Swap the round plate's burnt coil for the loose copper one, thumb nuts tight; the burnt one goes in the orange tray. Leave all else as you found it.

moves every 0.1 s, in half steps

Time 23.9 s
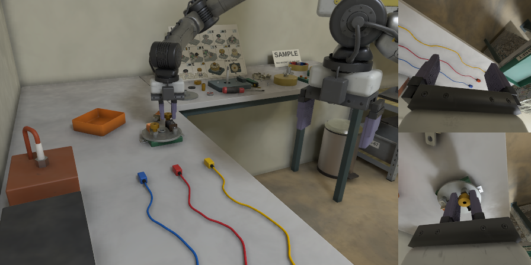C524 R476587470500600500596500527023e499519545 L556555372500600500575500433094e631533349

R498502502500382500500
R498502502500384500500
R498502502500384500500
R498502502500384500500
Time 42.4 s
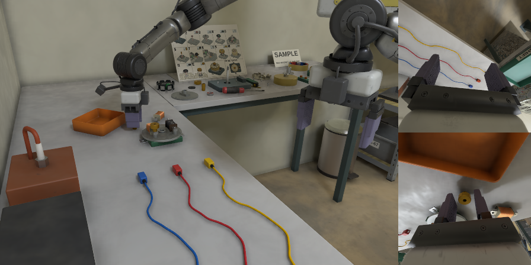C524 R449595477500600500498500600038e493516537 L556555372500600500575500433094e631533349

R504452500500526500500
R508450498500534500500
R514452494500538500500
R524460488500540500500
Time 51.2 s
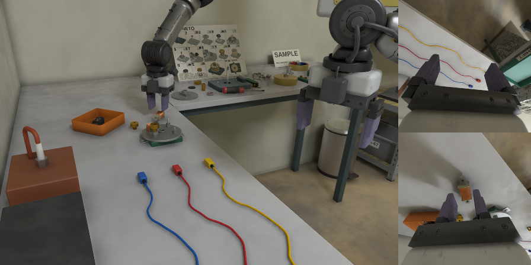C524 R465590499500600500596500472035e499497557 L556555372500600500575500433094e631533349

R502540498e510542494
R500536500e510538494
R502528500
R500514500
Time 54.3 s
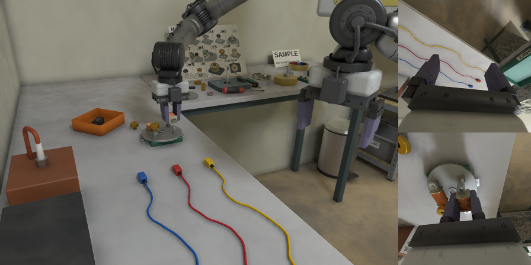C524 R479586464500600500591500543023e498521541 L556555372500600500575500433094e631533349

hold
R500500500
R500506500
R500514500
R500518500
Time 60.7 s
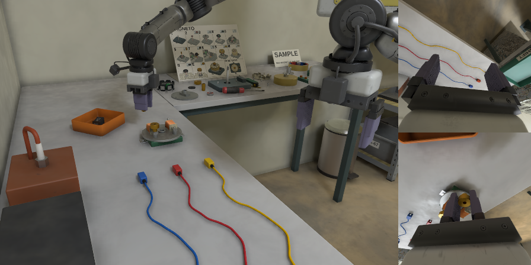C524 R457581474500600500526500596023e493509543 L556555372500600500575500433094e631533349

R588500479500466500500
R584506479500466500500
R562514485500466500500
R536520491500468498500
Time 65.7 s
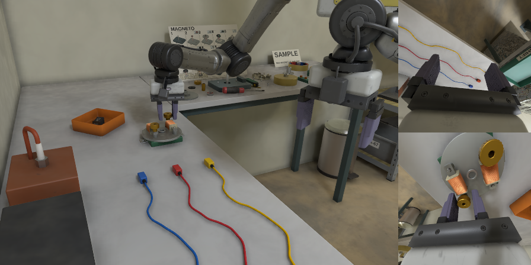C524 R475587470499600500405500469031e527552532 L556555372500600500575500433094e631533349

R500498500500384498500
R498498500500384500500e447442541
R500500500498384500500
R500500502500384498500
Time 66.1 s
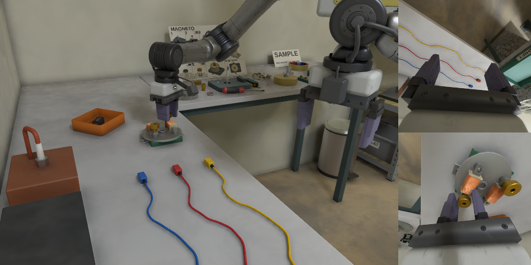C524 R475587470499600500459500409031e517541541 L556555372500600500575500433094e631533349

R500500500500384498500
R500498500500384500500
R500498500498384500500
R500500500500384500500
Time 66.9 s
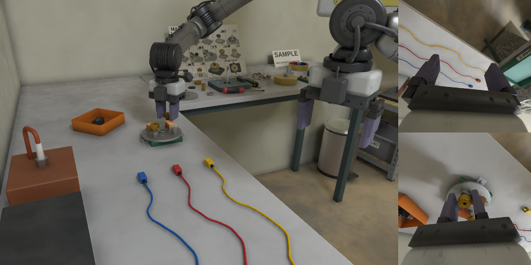C524 R476587470500600500595500469031e502522545 L556555372500600500575500433094e631533349

R500498500500384500500
R500498500500384500500
R498500500500382500500
R500500500500384498500
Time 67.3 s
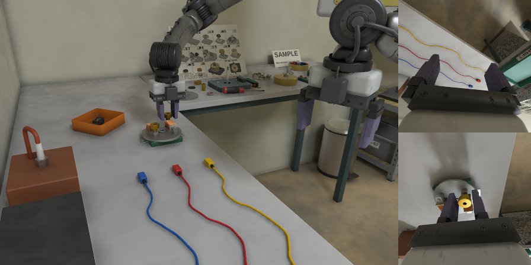C524 R476587470499600500592501540031e498516545 L556555372500600500575500433094e631533349

R500500500500384500500
R500500500500384500500
R500500500500382500500
R500498500500384500500
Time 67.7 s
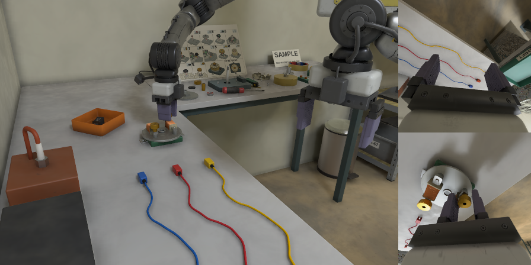C524 R476587470500600500522500598031e495512544 L556555372500600500575500433094e631533349

R500498500500384500500
R500500500500392500500
R500500500500428500500
hold
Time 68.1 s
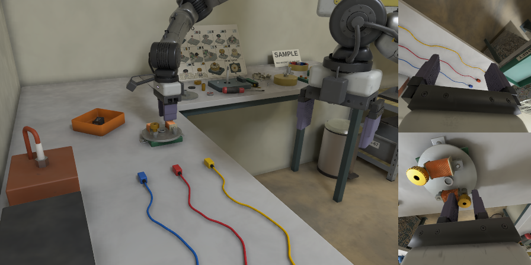C524 R475587470500600500453500588031e494510544 L556555372500600500575500433094e631533349

hold
R500500500500500500469
hold
hold
hold
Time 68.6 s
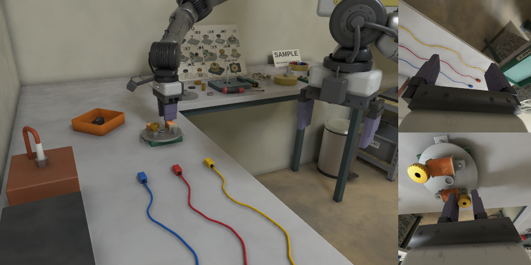C524 R475587470500600500451500587025e494510544 L556555372500600500575500433094e631533349

hold
hold
hold
hold
R500500500500546500500
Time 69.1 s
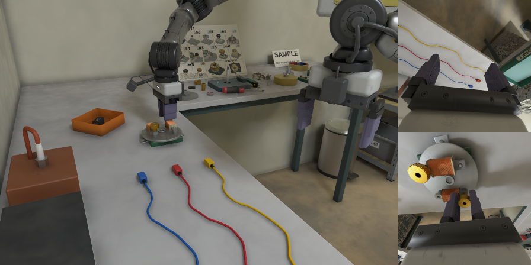C524 R476587470500600500451500587023e494510544 L557555372500600500575500433094e631533349

R500500500500592500500
R500500500500614500500e512520504
R500500500500616500500
R500500500500616500500
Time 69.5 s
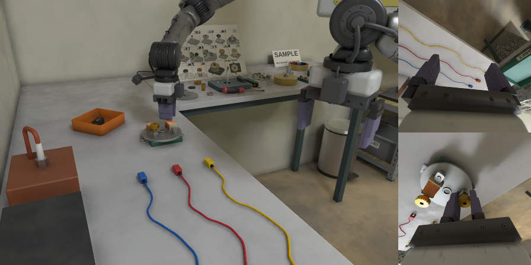C524 R476587470500600500531500595023e496513544 L557555372500600500575500433094e631533349

R500500500500614500500
R500500500500614500500
R500500500500614500500
R500500500500616500500
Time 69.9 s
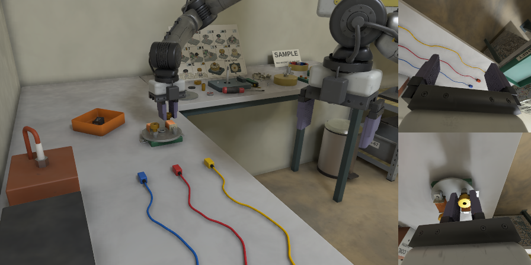C524 R476587470500600500591500543023e498516545 L556555372500600500575500433094e631533349

R500500500500616500500
R500500498500616500500
R500500498500614500500e524534500
R498500498500616500500
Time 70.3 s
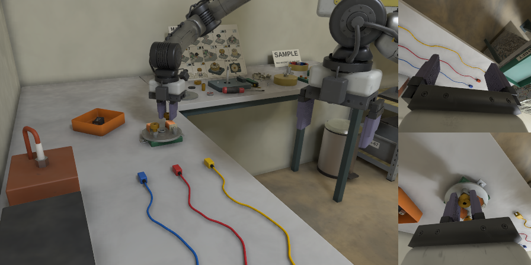C524 R476587470500600500593500462023e502522545 L556555372500600500575500433094e631533349

R498500500500614500500
R498500500500614500500
R498500500500616500500
R498500500500616500500
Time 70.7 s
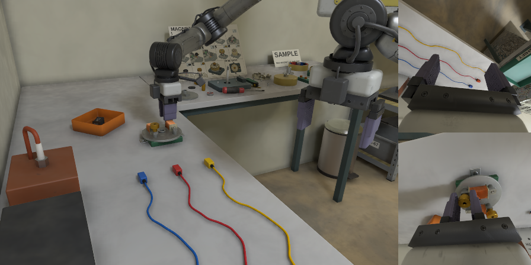C524 R476587470500600500535500406023e507529545 L557555372500600500575500433094e631533349

R498500500500614500500
R498500500500616500500
R498500500500616500500
R498500500500614500500
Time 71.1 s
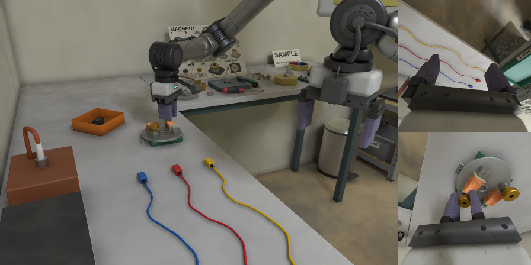C524 R476587470500600500455500411023e515539542 L557555372500600500575500433094e631533349

R498500500500614500500
R498500500500614500500
R498500500500614500500
R498500500500614500500
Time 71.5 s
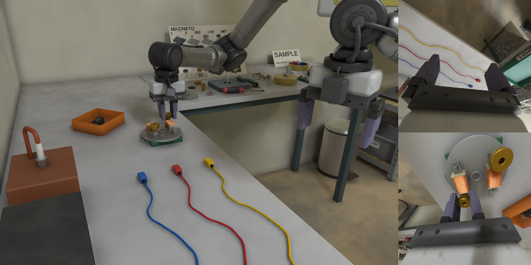C524 R476587470500600500404500472023e525550535 L557555372500600500575500433094e631533349

R498500500500616500500
R498500500500616500500
R498500500500606500510
R500500500500568500508
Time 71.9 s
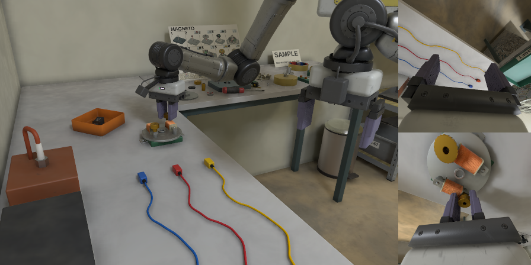C524 R476587470500600500412500548023e535560523 L557555372500600500575500433094e631533349

R500500500500528500500
hold
hold
hold
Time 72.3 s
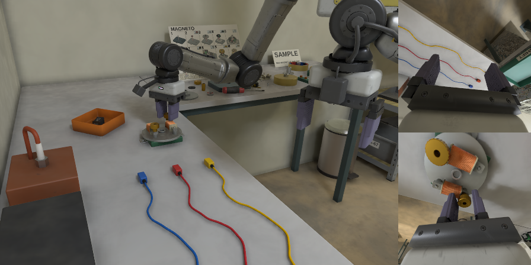C524 R476587470500600500415500552031e537561521 L556555372500600500575500433094e631533349

R500500500500492500500
R498498500500452500500e475482532
R500498500500410500500
R498500502500388500500
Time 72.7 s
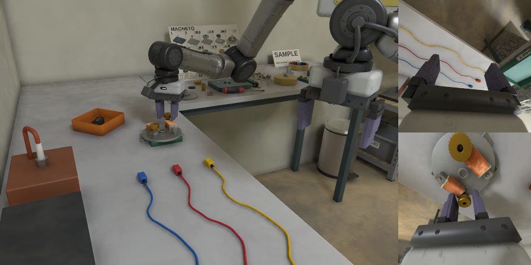C524 R475587470500600500401500513031e532558526 L556555372500600500575500433094e631533349

R500500502500384500500e449450559
R500500500500384500500
R500500500500384500500
R500500500500382498500
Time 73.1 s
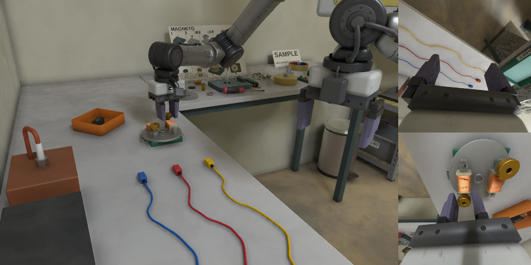C524 R475587470500600501424500435031e522547537 L556555372500600500575500433094e631533349

R500500500500384498500
R500500500498384500500
R500500500498384500500
R500500500500384500500
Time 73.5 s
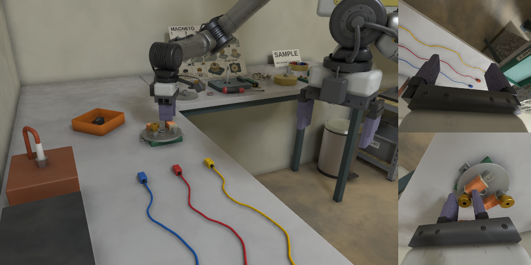C524 R476587470500600500498500400031e513537543 L557555372500600500575500433094e631533349

R500498500500384500500
R500498500500384500500
R500500500500382498500
R500500500500384498500
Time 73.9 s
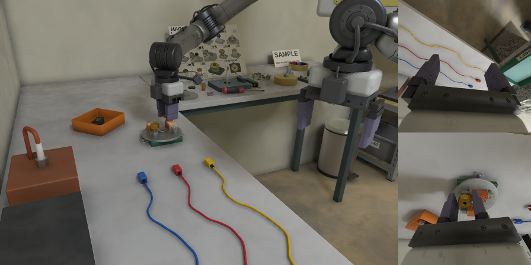C524 R476587470500600500573500431031e505527545 L557555372500600500575500433094e631533349

R500500500500384500500
R500498500500384500500
R500500500500384500500
R498500500500382500500
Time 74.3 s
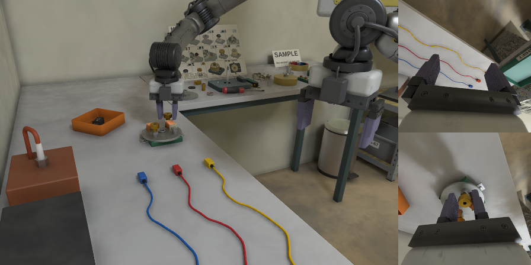C524 R476587470500600500600500508031e500520545 L556555372500600500575500433094e631533349

R500500500500382500500
R500500500500384500500
R500500500500384500500
R500500500500384500500
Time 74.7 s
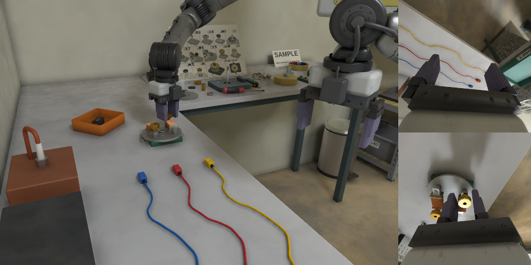C524 R475587470500600500561500579031e497515545 L556555372500600500575500433094e631533349

R500500500500384500500
R500500500500384500500
R500498500500382500500
R500500500500382500500
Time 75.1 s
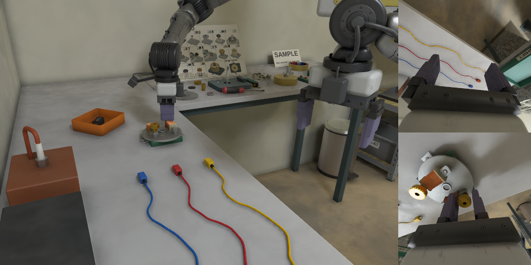C524 R476587470500600500482500598031e494511544 L556555372500600500575500433094e631533349

R500500500500390500500
R500500500500430500500
hold
R500500500500496500500
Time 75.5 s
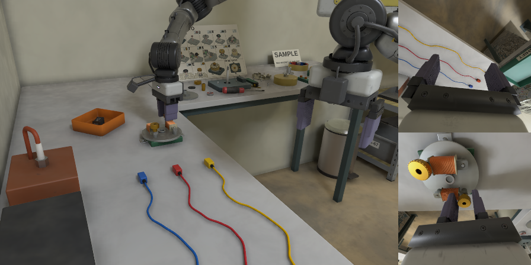C524 R475587470500600500444500583031e493509544 L556555372500600500575500433094e631533349

R500500498500500500469
hold
hold
hold
hold
